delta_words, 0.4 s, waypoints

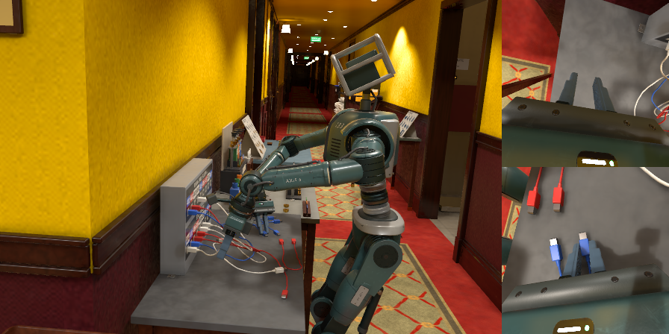R 76 629 1785, 19 83 -52, -94 0 -35, 15. L -58 484 1196, -34 94 3, 9 0 100, 29. Base. Camera 645, 1 20 98, 100 -4 0

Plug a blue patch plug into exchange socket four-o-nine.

R left 48 up 118 near 28 tipnear 1 cw 27 close 14 L right 0 B500500500
